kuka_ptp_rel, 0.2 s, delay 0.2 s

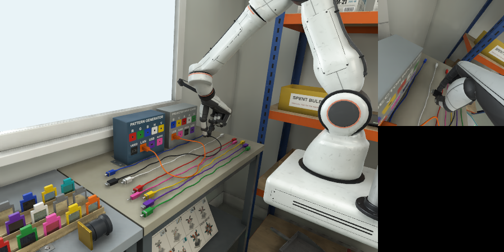R joints -3 20 118 -64 64 118, 555 -110 79, 12 0 -99, -14 -99 -1, 3, tips 18 49 176, 24 83 179, 9 64 89, -15 61 79, -31 60 72. Torso joints 486. Base. Camera 6 783 427, 56 -77 -30, -79 -61 6

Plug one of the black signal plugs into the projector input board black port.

PTP_REL {A1 -0.23, A2 -0.08, A3 0.33, A4 -0.25, A5 -0.40, A6 -0.02}
GRIP(0.0)
